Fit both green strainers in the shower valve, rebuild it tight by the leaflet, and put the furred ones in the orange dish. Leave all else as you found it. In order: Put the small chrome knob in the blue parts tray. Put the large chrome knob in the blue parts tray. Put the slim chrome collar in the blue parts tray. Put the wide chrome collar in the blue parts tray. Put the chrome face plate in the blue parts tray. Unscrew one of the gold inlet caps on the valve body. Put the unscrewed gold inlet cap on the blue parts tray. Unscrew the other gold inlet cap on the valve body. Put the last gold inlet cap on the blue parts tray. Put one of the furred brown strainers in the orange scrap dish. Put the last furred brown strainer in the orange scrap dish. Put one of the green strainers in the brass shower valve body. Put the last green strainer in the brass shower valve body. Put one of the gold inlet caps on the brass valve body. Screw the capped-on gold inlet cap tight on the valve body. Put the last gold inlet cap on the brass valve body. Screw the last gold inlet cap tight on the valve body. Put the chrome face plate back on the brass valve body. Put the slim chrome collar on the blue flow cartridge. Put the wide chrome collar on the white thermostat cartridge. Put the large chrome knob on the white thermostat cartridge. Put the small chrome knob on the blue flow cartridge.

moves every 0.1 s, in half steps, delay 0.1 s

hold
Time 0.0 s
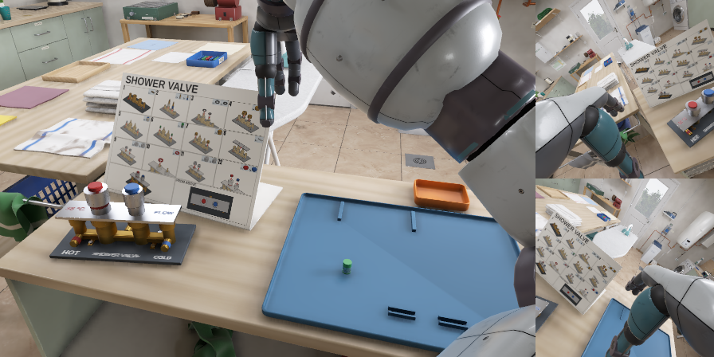C531 R501554404500600500521500598119t521486652i530630654m506630655e565554304 L358557413501600500478500403119t521514652i530370654m506370654e268566341

hold
Ri501500500m501500500
Ri503500500m502500500
Rm503500500
Ri503501500
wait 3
R496502500i500499500
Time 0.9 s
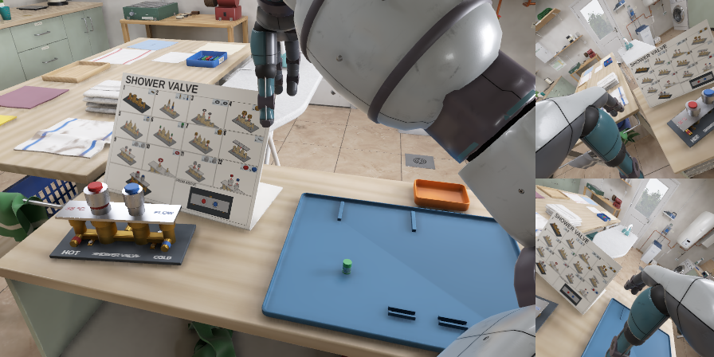C531 R501554404500600500521500598119t521486652i534630654m509630655e565554304 L358557413501600500478500403119t521514652i530370654m506370654e268566341

R479508504t500503501i500496501m500496500
R457518506500498500500t500507501i500493501m500493500
R430530509500496500500t500510501i500491501m500490500
R412536514500494500500t500511500i500490500m500489500e471504544
R403540515500494500500t500510500i500490500m500489500e466498548
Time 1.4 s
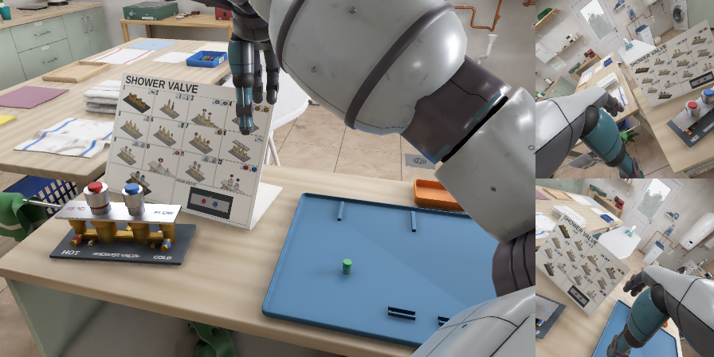C531 R488560405500600500519500598102t522497653i534619655m509620654e561556310 L358557413501600500478500403119t521514652i530370654m506370654e268566341

R402538513500494500500t500510500i500490500m500489500
R402540513500494500500t500510500i500490500m500489500
R403540515500494500500t500511500i500489500m500489500
R403540515500494500500t500511500i500489500m500489500e457506551
R404540514500494500500t500511500i500489500m500489500e452506552
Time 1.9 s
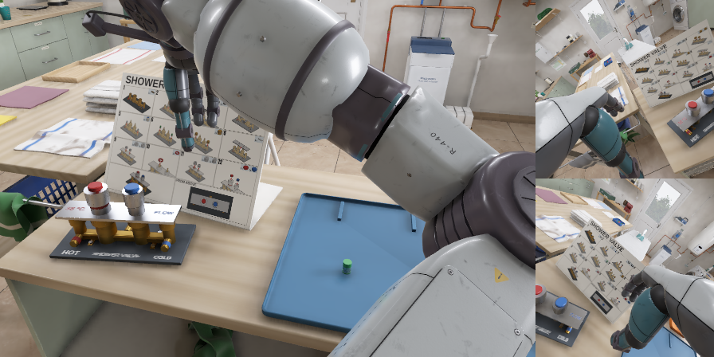C531 R462570409500600500514500599069t521513653i534602655m509602655e550557324 L358557413501600500478500403119t521514652i530370654m506370654e268566341

R404538514501494502500t500510500i500489500m500489500e453508549
R404538514501494502500t500509500i500495500m500495500e449508550
R408536512t500502500i500495500m500495500e448508548
R417536511500496500500t500502500e448510545
R433528510500496500500t500503500e458506534
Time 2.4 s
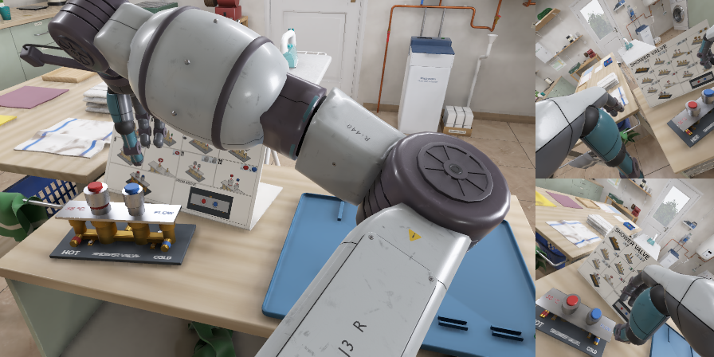C531 R438580412500600500509500600048t522523653i534591655m509591655e536558337 L358557413501600500478500403119t521514652i530370654m506370654e268566341

R453520509t500506499i500496499m500497499
R476508503501498502500t500501500i500499500m500499500
Rt500501500i500499500
Ri500501500
Ri500501500
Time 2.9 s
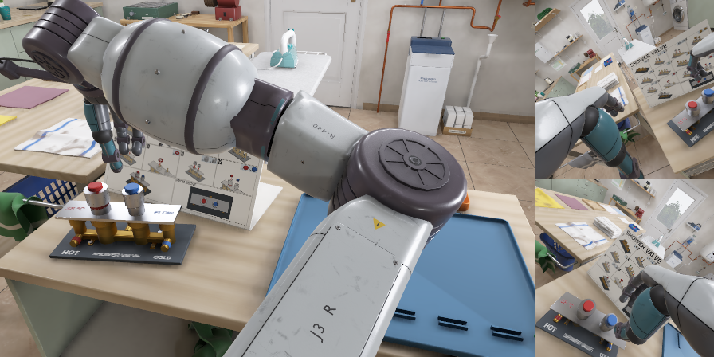C531 R432582413500600500508500600042t522526653i534589654m509589654e532559340 L358557413501600500478500403119t521514652i530370654m506370654e268566341

R500504500
R498520501
R499542503
R499564503500502500500
R499576503e509536499
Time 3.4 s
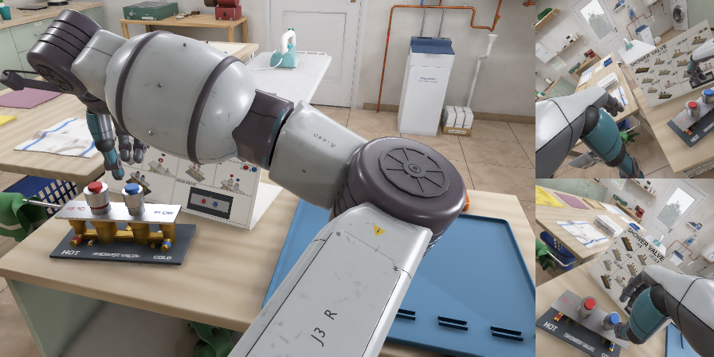C531 R431590413500600500508500600043t522527653i534590655m509589654e532564340 L358557413501600500478500403119t521514652i530370654m506370654e268566341

R499574503e504530500
R500562500
R500542500
R500528500
R500512500
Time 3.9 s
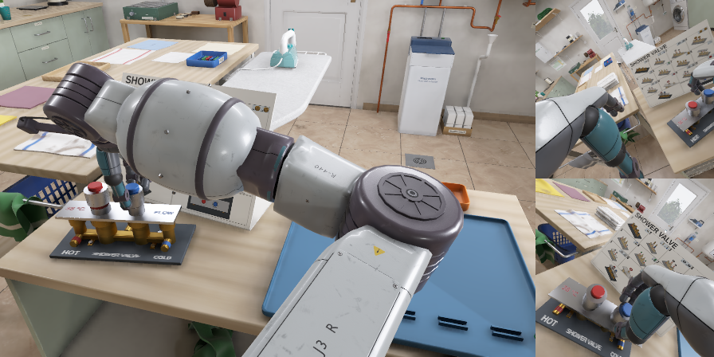C531 R431604413500600500509500600043t522527653i534590655m509589654e534571340 L358557413501600500478500403119t521514652i530370654m506370654e268566341

hold
R500500500
hold
Rt500501500i500498500m500498500
Rt500504500i500495500m500495500
Ri500495500
Rt500504500i500495500m500495500
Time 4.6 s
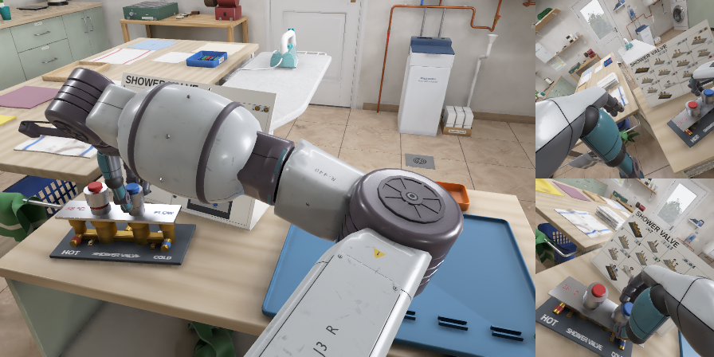C531 R431605413500600500509500600036t522529653i534586655m509585654e534571340 L358557413501600500478500403119t521514652i530370654m506370654e268566341

Rt500504500i500495500m500495500
Ri500495500m500495500
Rt500499500i500499500m500499500
Rt501514497i499494498m500493497
Rt502529491i498487496m500487494
Rt504539485i497481493m499481491
R500498500m499482492
R500492500t504538486i497480494m499480492
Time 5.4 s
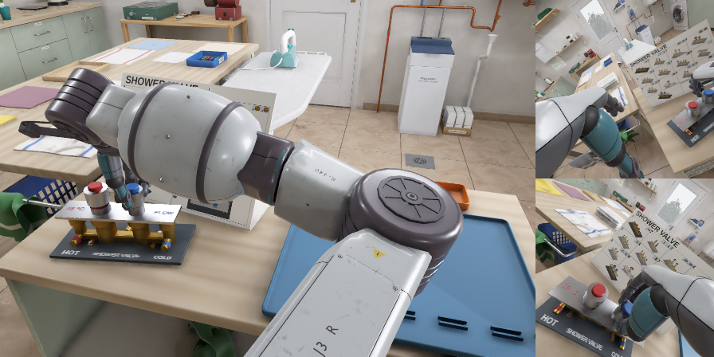C531 R431605413500600500509500600027t522534653i534581654m509582654e534571340 L358557413501600500478500403119t521514652i530370654m506370654e268566341

R500486500t503535487i498482494m499482493
R500480500t502529491i498485496m499485495
R500472500502500499500t503533488i498483494m499483493
R499474498t503532489i498484495
R500478500t502527491i498487496m500486494
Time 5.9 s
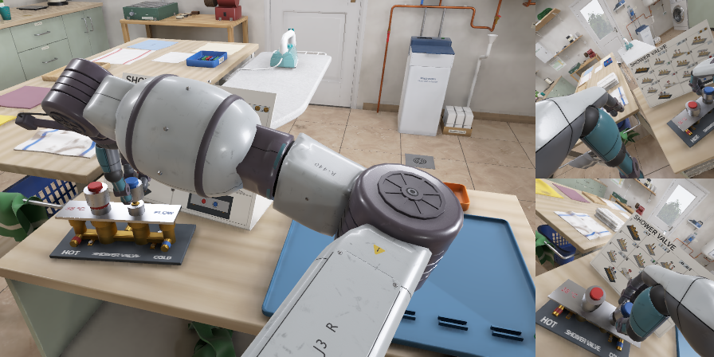C531 R431600413500600501509499600027t522534653i534580654m508582654e533569340 L358557412501600500478500403119t521514652i530370654m506370654e268566341

R501478502
R500476500
R499482498
Re500492500
R500500500
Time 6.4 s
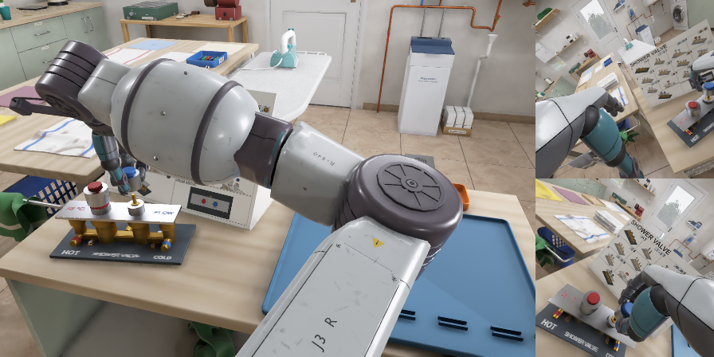C531 R431595413500600500509500600027t522534653i534581654m509582654e533566341 L358557413501600500478500403119t521514652i530370654m506370654e268566341

hold
R503498501
R517486494
R539478487500502500500
R570486479e555496456
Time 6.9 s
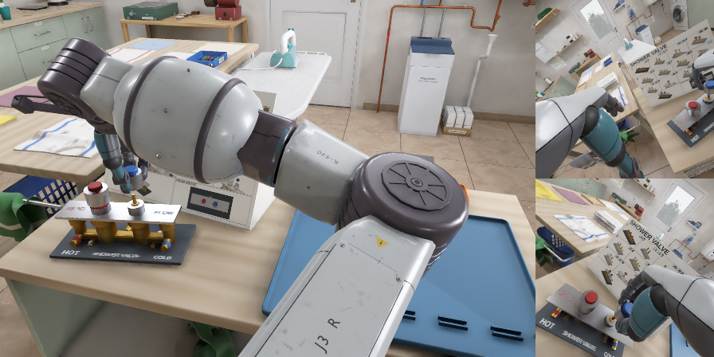C531 R437593412500600501509499600027t522534653i534581654m509582654e536566338 L358557413501600500478500403119t521514652i530370654m506370654e268566341

R596506472e574510438
R608522469498502501500e585518424
R608532469498502501500
R605530471500502500500t503529491i498486496m499485494
R603536467t502528491
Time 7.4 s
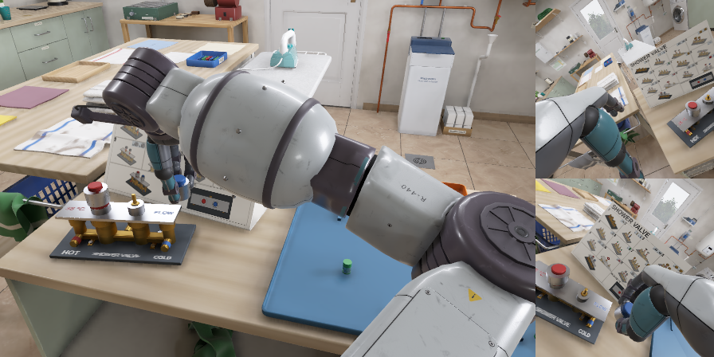C531 R464599404500600501511499599027t522534653i534581654m508582654e556571320 L358557413501600500478500403119t521514652i530370654m506370654e268566341

R603534467500502500500t503529491e564524414
R604536469t502527492m500486495e559516410
R605536468498502501500e556514405
R605534468498504501500t503529491m500485494
R604536469t503533488i498484495m499483493
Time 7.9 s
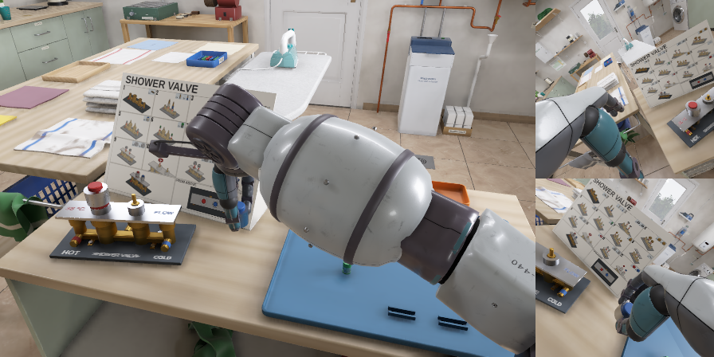C531 R492609396500600500513500599027t521534653i534580654m509582654e572576295 L358557413501600500478500403119t521514652i530370654m506370654e268566341

R602538470t504537486i497482494m499481492
R590552473t504533488i497484495m499483493
R573568477t504536486i497482494m499481492e524518426
R544576486t504538485i497481493m499480491e514516451
R517572494t504532489i498484495m500483493
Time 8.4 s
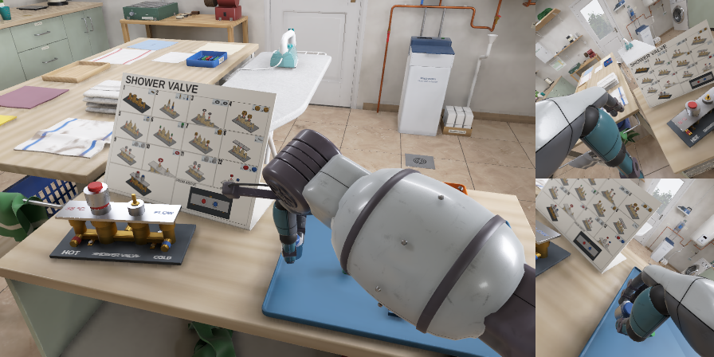C531 R510624391499600500513500599026t521534653i533580654m508582654e579582275 L359557412501600500478500403119t521514652i530370654m506370654e268566341

R502552499t503530490m500484493
R500532500t503526492i498487496m500486495
R500512500t503529491i498486496m500485494
R500504500t503527491i498487496
Rt503531489i498485495m499484493
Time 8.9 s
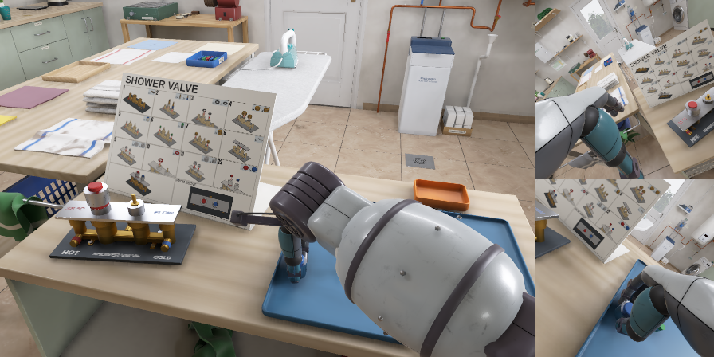C531 R510630391500600500513500599027t521534653i534580654m509582654e580584274 L358557413501600500478500403119t521514652i530370654m506370654e268566341

Rt504535487i497483494m499482492
Rt503528491i498486496m499486494
R500502500t501510498i499496499m500495499
R500500500t500499500i500501500m501500500
R500500500m501501500
Rt500499500i500501500
Ri500501500m500501500
R500498500t500498500i500503500m500503500
R500496500t500494500i500508500m500507500
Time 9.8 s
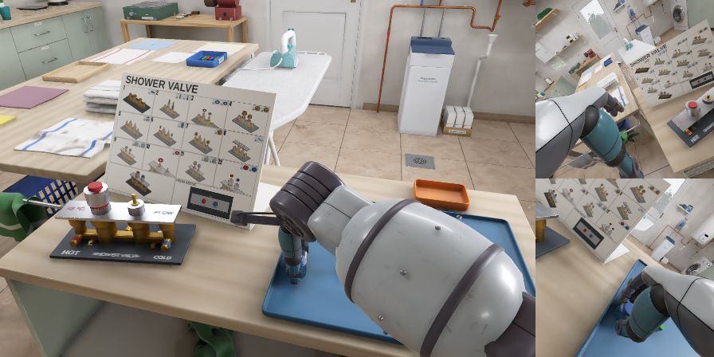C531 R510630391500600500513500599033t521531653i534583655m509585655e580584274 L358557413501600500478500403119t521514652i530370654m506370654e268566341

R500488500t500491500i500510500m500510500
R500468500t500494500i500507500m500506500
R496448500
R475434506e494476528
R449432513e486474552
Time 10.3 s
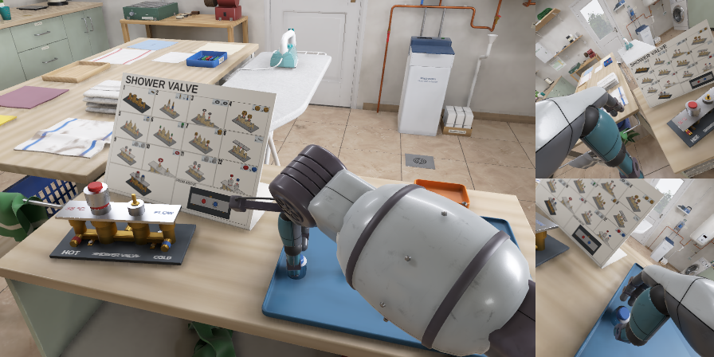C531 R508620391499600500513500599049t521523653i534592655m509593655e579581276 L359557413501600500478500403119t521514652i530370654m506370654e268566341

R424440522e476478574
R406456527e467484590
R397464528499498498500e462484596
R397464528e454482598
R397462528e448480597
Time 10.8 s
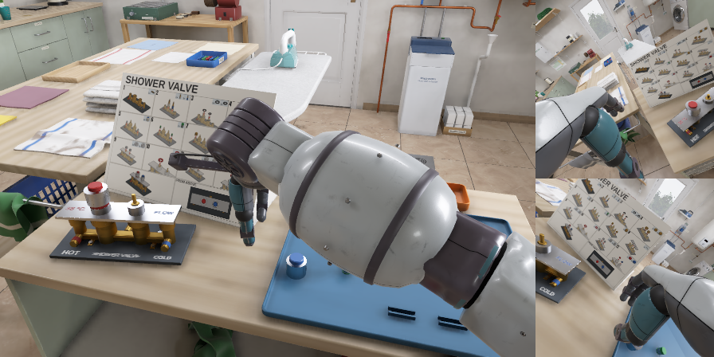C531 R485608397500600500512500599049t521523653i534593655m509593655e570576299 L358557413501600499478500403119t521514652i530370654m506370654e268566341

R399462527500498500500e443478593
R399462527e443476586
R397464525e436476586
R397464528e432474584
R397464528502498499500e428472580
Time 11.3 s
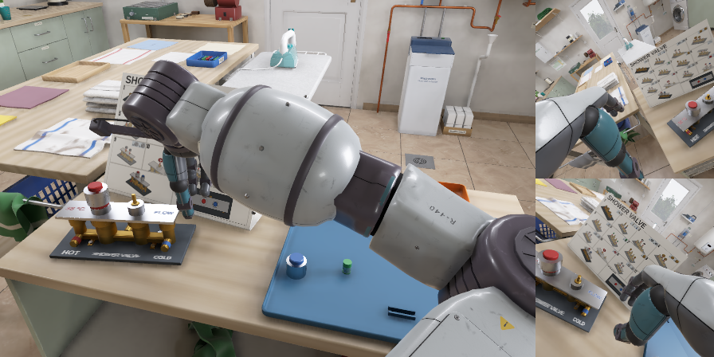C531 R458598404500600500511500599049t521523653i534593655m509593655e554570322 L358557413501600500478500403119t521514652i530370654m506370654e268566341

R397466528e424470575
R396468526e422474571
R394474527501498502500e417476567
R394478527e414476562
R400478526
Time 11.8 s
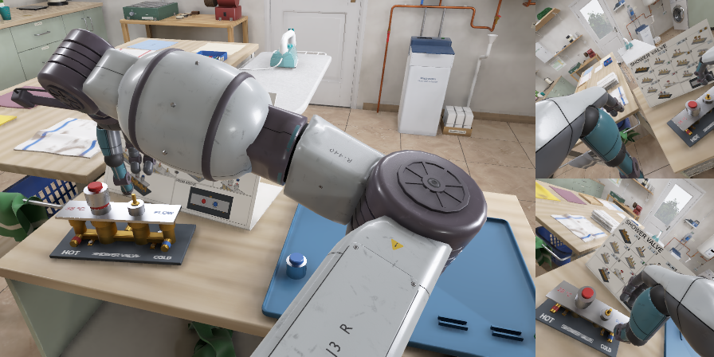C531 R430590411500600500510500600049t521523653i534593655m509593655e532563341 L358557413501600500478500403119t521514652i530370654m506370654e268566341

R408482523500498500500
R428484520
R449488513
R475496506503500501500
hold
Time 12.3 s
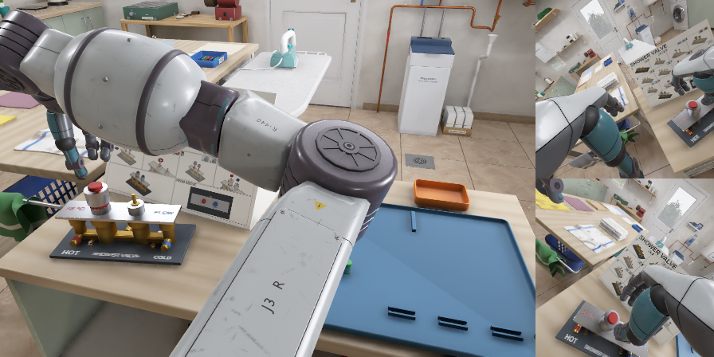C531 R413587415500600500509500600049t521523653i534593655m509593655e517560349 L358557413501600499478500403119t521514652i530370654m506370654e268566341

R500500500
hold
R500504500e503496498
R497526499e506508498
R497550499e507524500
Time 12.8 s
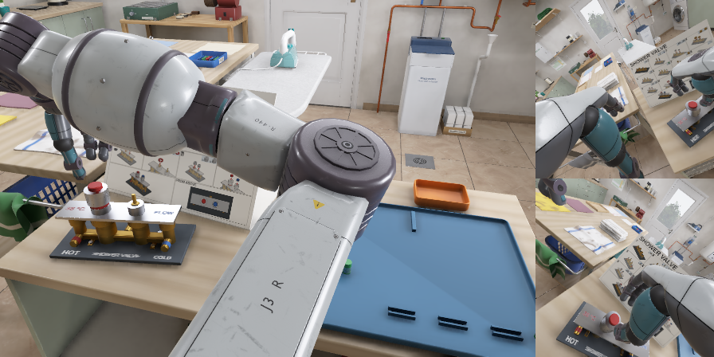C531 R413590415500600500509500600049t521523653i534593655m509593655e517560349 L358557413501600500478500403119t521514652i530370654m506370654e268566341

R497570499e504536502
R500574500e506538501
R500558500
R502538499
R500516500
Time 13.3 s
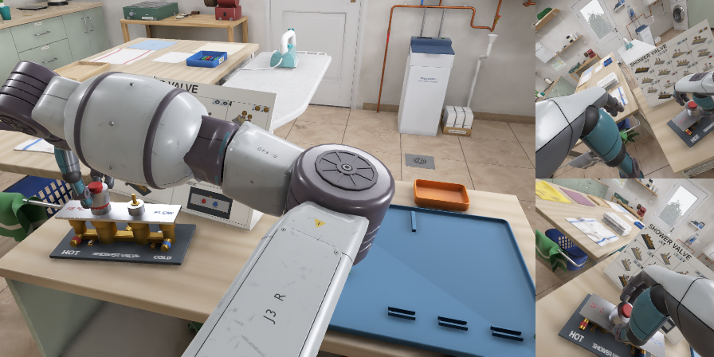C531 R413604415500600500509500600049t521523653i534593655m509593655e519568349 L358557413501600500478500403119t521514652i530370654m506370654e268566341

hold
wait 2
Rt500504500i500496500m500496500
Rt500506500i500495500m500495500
Ri500495500m500495500
Rt500504500i500495500m500495500
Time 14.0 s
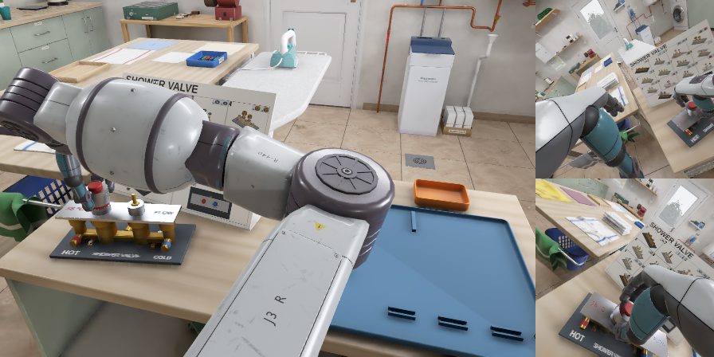C531 R413605415500600500509500600041t521527653i534589655m509589655e519569349 L358557413501600500478500403119t521514652i530370654m506370654e268566341

Rt500499500i500495500m500495500
Ri500495500m500499500
Rt500501500i499500500m500499499
Rt501517497i499494498m499493497
Rt503531492i498487496m499486495
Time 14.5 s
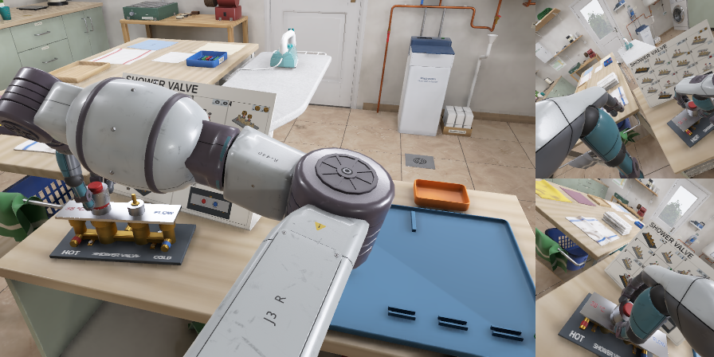C531 R413605415500600500509500600036t521529653i534584655m509586654e519569349 L358557413501600500478500403119t521514652i530370654m506370654e268566341

hold
R500496500i498486497m499485496
R500488500m499485495
R500482500t502529491i498485496
R500476500t503534489i498484495m500483494
R501476497t503533489m500484494
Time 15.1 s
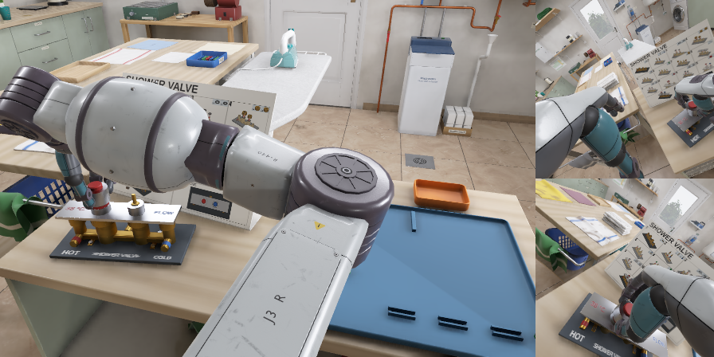C531 R413602415500600500509500600033t521530653i533583655m508584654e518568349 L358557413501600499478500403119t521514652i530370654m506370654e268566341

R502480499t503528492i499487496m500486495
R500478500
R500474500
R500476500
Re497484499
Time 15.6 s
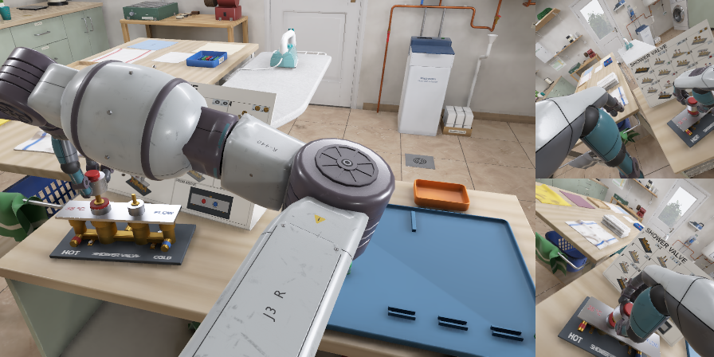C531 R413596415500600500509500600033t521530653i534583654m509585655e518565349 L358557413501600500478500403119t521514652i530370654m506370654e268566341

hold
hold
R500500500
R512500500
R535500499
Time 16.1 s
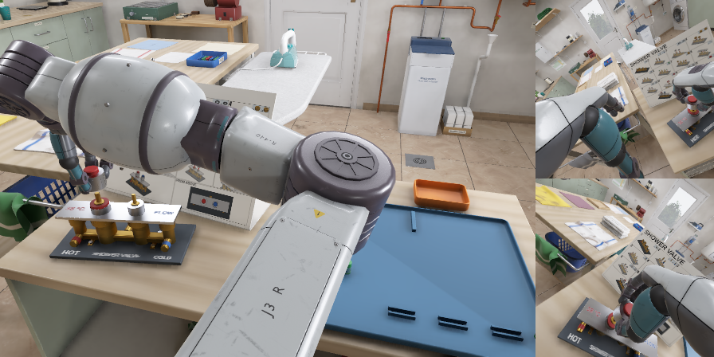C531 R413596415500600500509500600033t521530653i534583654m509585655e519564349 L358557413501600500478500403119t521514652i530370654m506370654e268566341

R565502498
R592504496
R607508496e583512447
R609508496e582512443
R608510498e578516440
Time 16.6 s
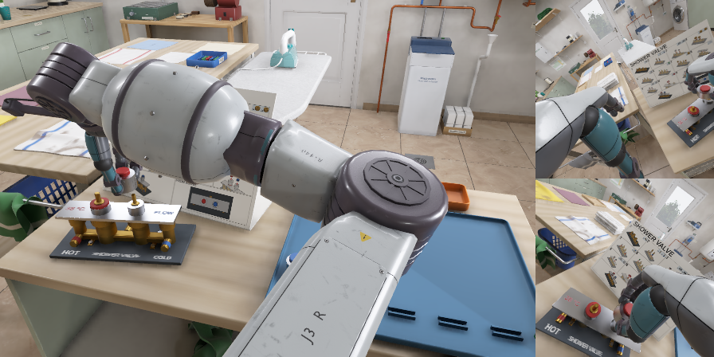C531 R437597415500600501509499600033t521530653i534583654m509585655e537567338 L359557413501600500478500403119t521514652i530370654m506370654e268566341

R608514498t503530491i497487496m499485495e573518439
R608518498e569518437
R607522496t504532490i498485496m499484494e567518434
R607526496t503530491i498486496m499485495e559522436
R605526497e557518433
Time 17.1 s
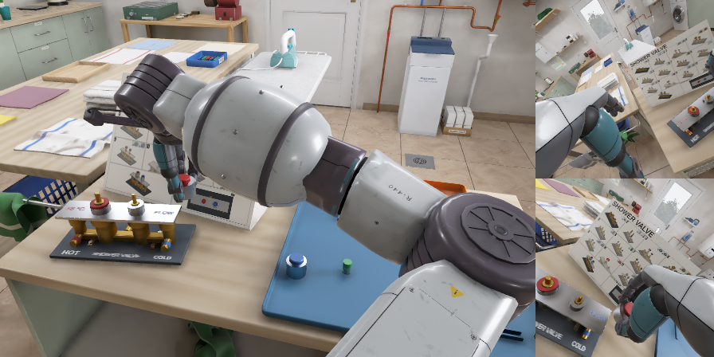C531 R464602414500600501509499600033t521531653i534583654m509585655e555572321 L358557413501600500478500403119t521514652i530370654m506370654e268566341

R605528497498502501500t504532490i498485496m499484494
R605524497t504536488i498483495m499482493
R607526496t505539486i498481494m499480492
R608526498e541512434
R606526499e537508436
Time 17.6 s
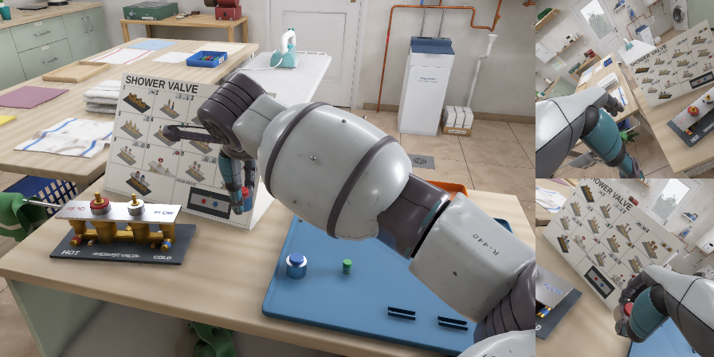C531 R489608414499600500510500600032t521531653i534583654m508585655e567577304 L358557413501600500478500403119t521514652i530370654m506370654e268566341

R605526497e532510439
R597536495e529516441
R583554497
R558570498
R529574501
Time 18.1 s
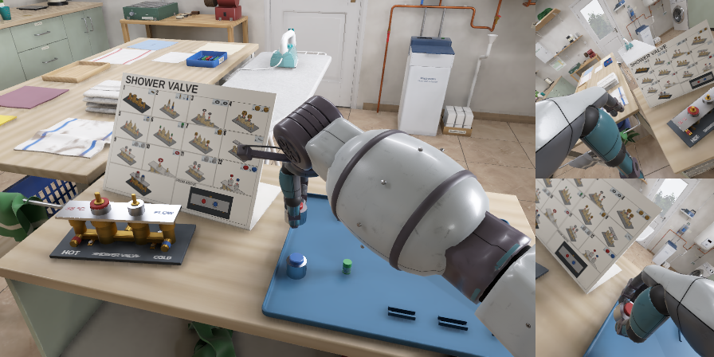C531 R515621413499600500510500600032t521531653i534583654m508585655e574582290 L358557412501600500478500403119t521514652i530370654m506370654e268566341

R507560500
R499540498t503533489i497484495m500483493
R497518499t503529491i498486496m500485495
Rt503527492i498487496m500486495
Rt503531490i498485496m499484495
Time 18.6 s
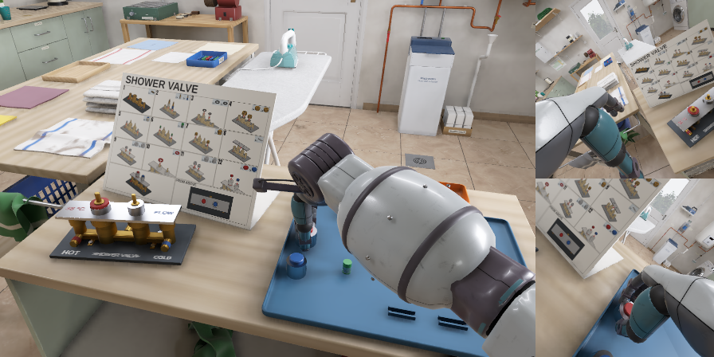C531 R516630414500600500510500600033t521531653i534583654m509585654e574586289 L358557413501600500478500403119t521514652i530370654m506370654e268566341

Rt504535488i498483495m499482493
Rt504539486i497481494m499480492
Rt502520495i499490498m500490497
R500502500t500499500i499500500m501500500
R500500500i500501500m500501500
hold
Rt500500499i500501500m500501500
Ri500501500m500501500
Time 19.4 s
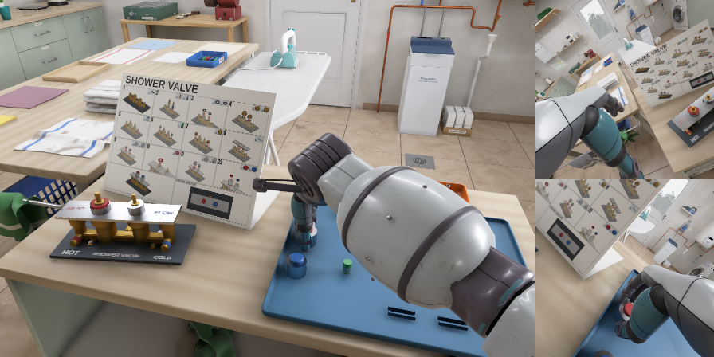C531 R516630414500600500510500600038t521528653i534585655m509587655e574586289 L358557413501600500478500403119t521514652i530370654m506370654e268566341

R500498500t500496500i500505500m500505500
R500494500t501494501i500507500m500507500e499490503
R500478500t501496501m500505500
R500460500t500499500i500502500m500501500
R488442500t500501500m500498500
R467434500
